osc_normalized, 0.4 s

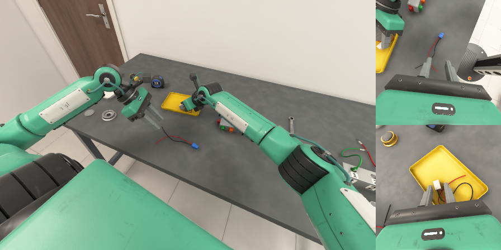R 624 371 826, 19 67 -72, 96 -28 -1, 29. L 406 346 917, 22 -55 -81, -92 -38 1, 36. Camera 122 46 1336, 58 36 -73, 52 -85 0

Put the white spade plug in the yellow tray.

[-0.053, -0.196, 0.306, 0.000, 0.000, 0.000, 0.47, 0.000, 0.000, 0.000, 0.000, 0.000, 0.000, 0.35]
